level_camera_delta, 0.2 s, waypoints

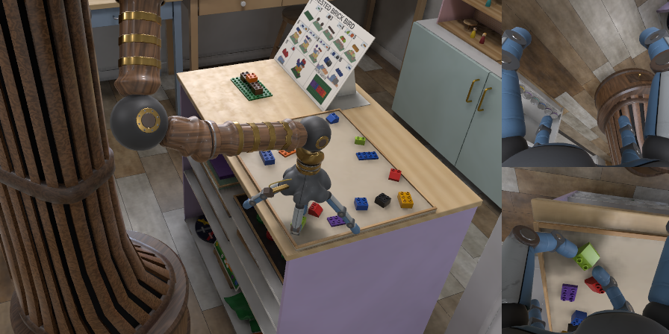R 180 986 1014, 0 100 0, 27 0 96, 39, tips 0 -29 162, 145 0 158, 0 29 162, -145 0 158. L -675 1146 1788, 0 100 0, 86 0 51, 195, tips 0 110 179, 110 0 179, 0 -110 179, -110 0 179. Base. Camera 1787, 3 62 78, 100 -5 0

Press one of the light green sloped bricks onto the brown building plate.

R500502499500500500496t500501500i500500500m500500500r500500500 L500500500 B500500500
